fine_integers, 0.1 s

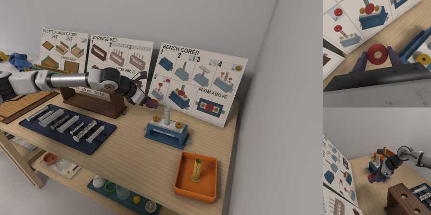R 845 -229 85, 55 -44 -71, -63 -78 -1, 57. Base. Camera 272 -501 529, 74 29 -60, 36 -93 -1
84498,-22873,8467,25416,-9038,10443,5654,0,0,0

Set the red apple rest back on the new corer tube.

82777,-24908,13267,24714,-10149,10159,4674,1,0,-1
